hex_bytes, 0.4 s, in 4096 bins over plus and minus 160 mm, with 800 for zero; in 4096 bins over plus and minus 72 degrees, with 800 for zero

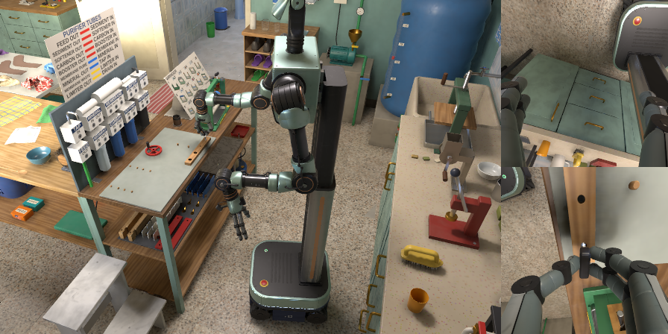R -266 1214 1845, 0 99 15, -94 -5 33, 7, tips 0 -12 145, 12 13 146, -12 11 147. L -32 1216 1141, 35 92 -19, 13 16 98, 126, tips 0 75 145, 12 -74 147, -12 -74 147. Base. Camera 1293, -1 62 78, 100 1 0

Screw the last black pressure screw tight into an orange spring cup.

66893D5987FB8027DFFFF800800800800800800800800800800800800800800800000800800800800800800800800800800800800
